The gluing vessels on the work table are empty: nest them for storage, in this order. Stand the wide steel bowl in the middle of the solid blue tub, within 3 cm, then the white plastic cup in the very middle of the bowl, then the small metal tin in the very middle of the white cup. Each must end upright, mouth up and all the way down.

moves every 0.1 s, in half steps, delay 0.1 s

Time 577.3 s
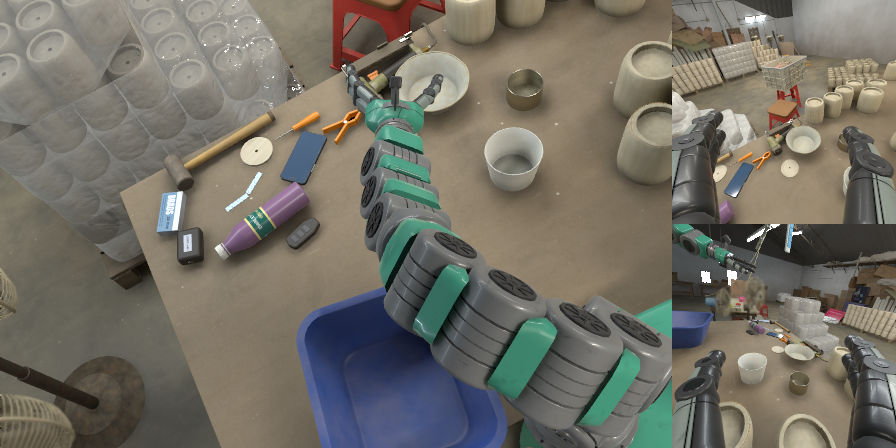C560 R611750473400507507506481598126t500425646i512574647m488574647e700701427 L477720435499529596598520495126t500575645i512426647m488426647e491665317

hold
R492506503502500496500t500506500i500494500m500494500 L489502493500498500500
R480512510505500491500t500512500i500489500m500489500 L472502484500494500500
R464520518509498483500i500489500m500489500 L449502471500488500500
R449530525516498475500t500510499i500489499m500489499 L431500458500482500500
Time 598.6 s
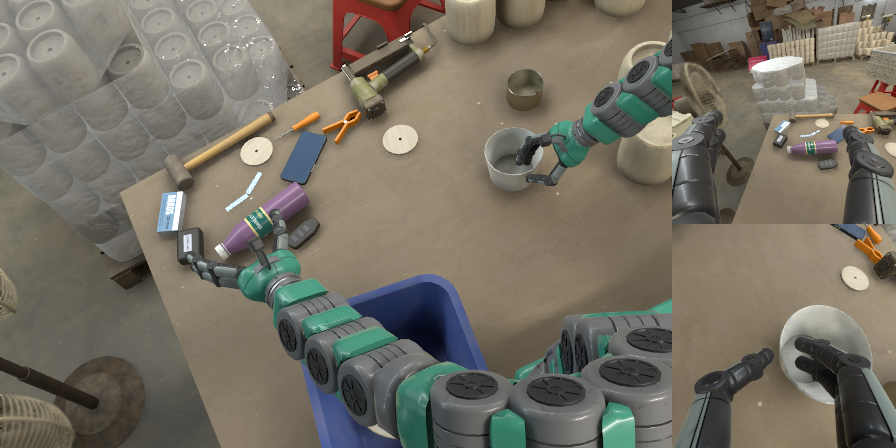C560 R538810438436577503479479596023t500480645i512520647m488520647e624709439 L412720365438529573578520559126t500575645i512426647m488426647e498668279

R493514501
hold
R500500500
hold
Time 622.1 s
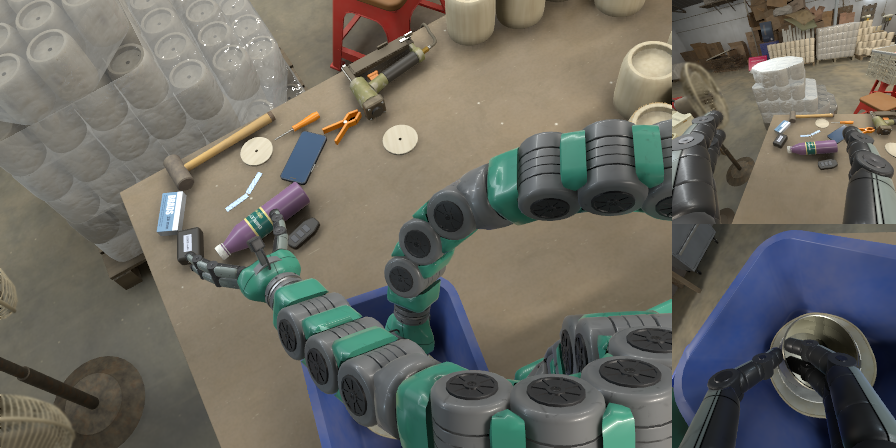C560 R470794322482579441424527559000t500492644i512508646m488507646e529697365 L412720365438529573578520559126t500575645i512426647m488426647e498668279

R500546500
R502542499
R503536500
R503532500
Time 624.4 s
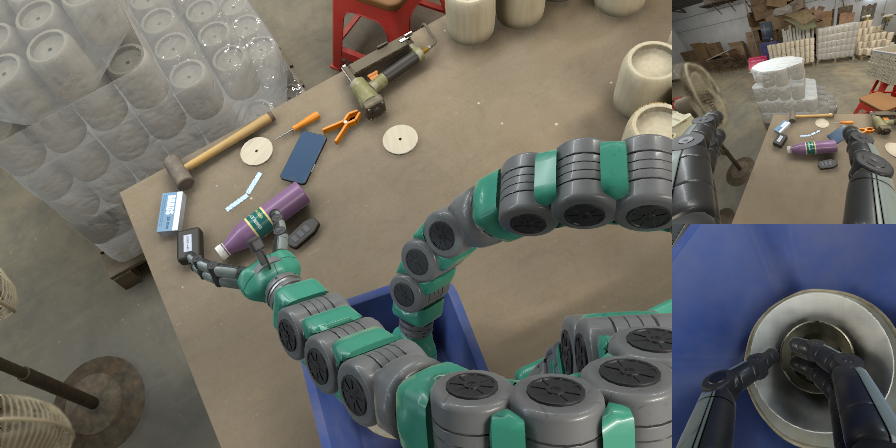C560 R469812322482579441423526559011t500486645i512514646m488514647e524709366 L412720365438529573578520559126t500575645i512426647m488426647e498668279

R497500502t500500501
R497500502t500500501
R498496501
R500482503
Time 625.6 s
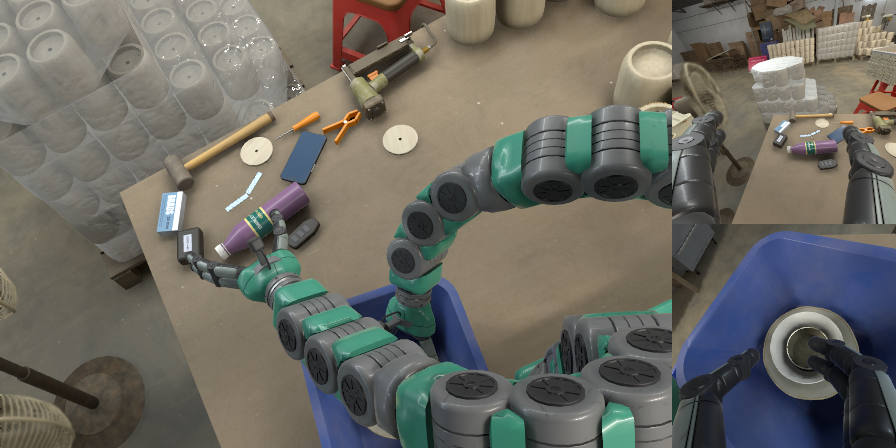C560 R471788331481579441424526559059t500461646i512537647m488537647e533692371 L412720365438529573579520559126t500575645i512426647m488426647e498668279

R520420571t500483499i500520499m500520499
R521426572t500483499i500518499m500519499
R520434568t500483500i500517500m500519500
R518452555t500485500i500510500m500512500
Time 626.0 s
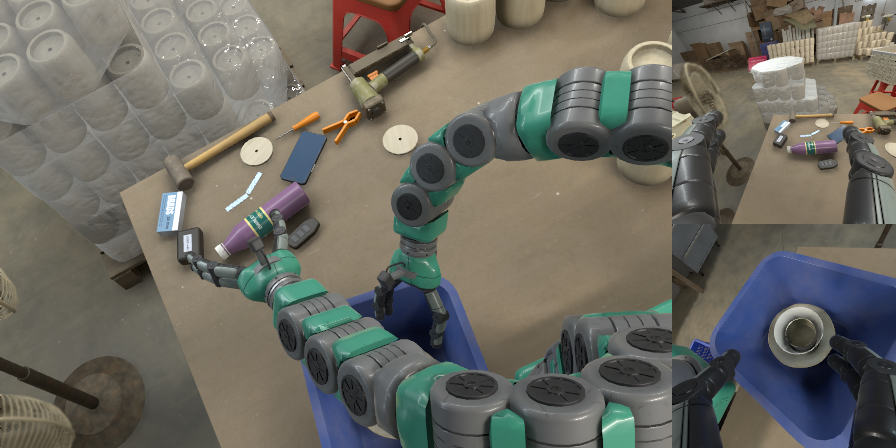C560 R475770345481579441424525559103t500440646i512560647m488560647e541680379 L412720365438529573579520559126t500575645i512426647m488426647e498668279

R513470536t500492500i500509500m500508500
R505484516t500496500i500504500
R502494506t500498500
Rt500499500
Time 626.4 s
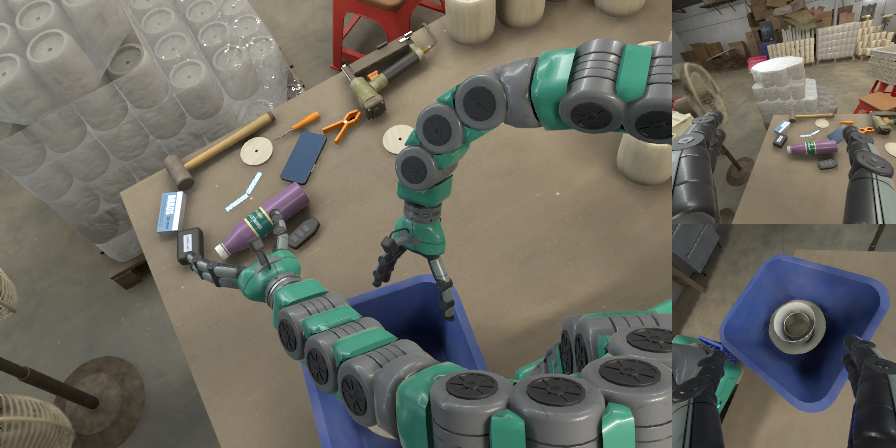C560 R478762353481579441424526559126t500426646i512574647m488574646e545676385 L412720365438529573579520559126t500575645i512426647m488426647e498668279

hold
hold
hold
hold
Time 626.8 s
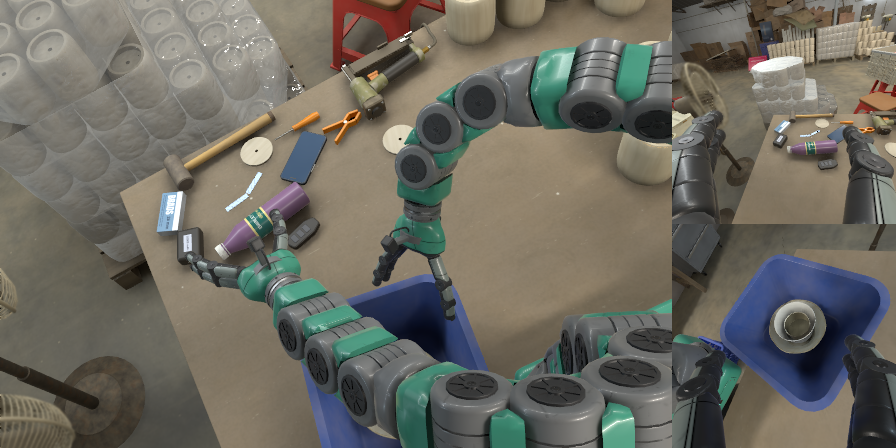C560 R478762353481579441423526559126t500425646i512574647m488575647e545676385 L412720365438529573578520559126t500575645i512426647m488426647e498668279

hold
hold
hold
hold
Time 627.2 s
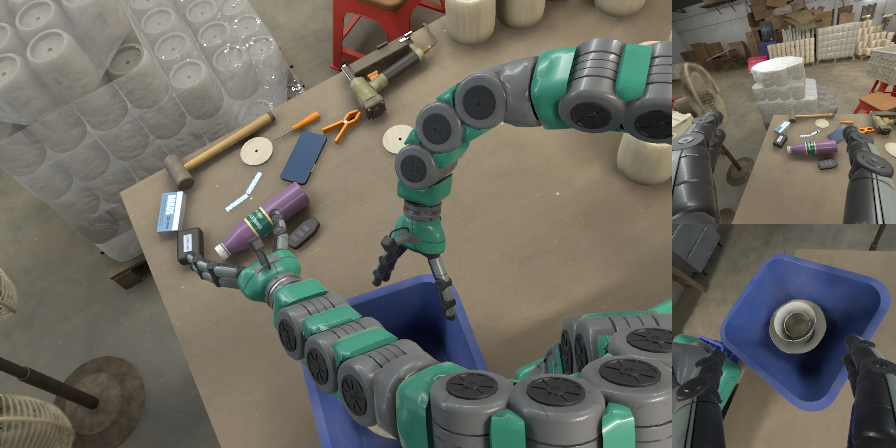C560 R478762353482579441423526559126t500425646i512574647m488574647e545676385 L412720365438529573578520559126t500575645i512426647m488426647e498668279

done
